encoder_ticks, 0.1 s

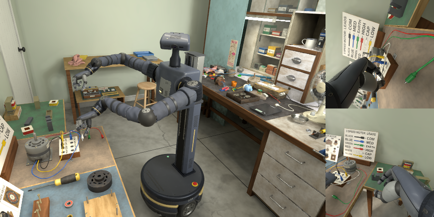R joints 108 71 -101 108 79 -40 63, 599 -264 214, 24 52 -82, 97 -16 18, 8, tips 15 30 124, 15 63 125, 6 43 74, -10 40 66, -22 39 59. L joints 77 11 -86 82 18 -87 47, 670 37 64, 32 51 -80, -94 28 -20, 1, tips 15 -35 124, 16 -58 125, 7 -45 63, -10 -43 56, -22 -42 51. Torso joints 583. Base. Camera 844 1101 722, -49 -75 -43, -85 53 4
3282,2854,903,3276,2944,1591,2769,8,15,30,124,15,63,125,6,43,74,-10,40,66,-22,39,59,2924,2168,1074,2978,2254,1053,2581,1,15,-35,124,16,-58,125,7,-45,63,-10,-43,56,-22,-42,51,583,0,0,2048

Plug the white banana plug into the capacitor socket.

3281,2854,903,3276,2944,1591,2769,8,16,30,124,15,64,125,6,43,74,-10,41,66,-21,39,59,2913,2180,1122,2979,2255,1055,2641,0,18,-46,121,17,-49,122,7,-45,63,-11,-43,56,-21,-41,51,583,0,0,2048
